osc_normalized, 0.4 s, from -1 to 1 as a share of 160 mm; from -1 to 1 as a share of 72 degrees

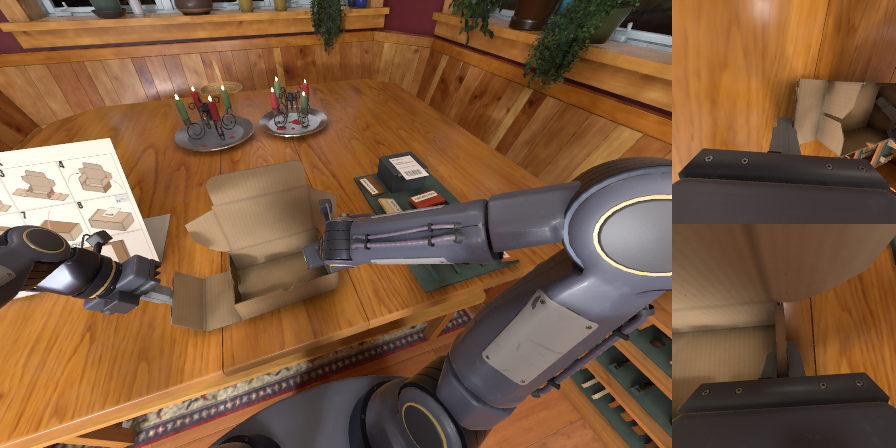R 417 -105 796, 55 3 -83, 7 -100 1, 9. L 380 221 825, 9 -43 -90, 5 -90 44, 0. Base. Head -17 46. Camera 47 -23 1298, 66 -20 -72, -29 -96 0

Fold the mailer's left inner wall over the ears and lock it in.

[0.000, 0.000, 0.000, 0.000, 0.000, 0.000, 0.92, 0.049, -0.129, -0.019, -0.291, -0.049, 0.028, 0.12, 0.000, 0.000, 0.000, 0.000, 0.000]
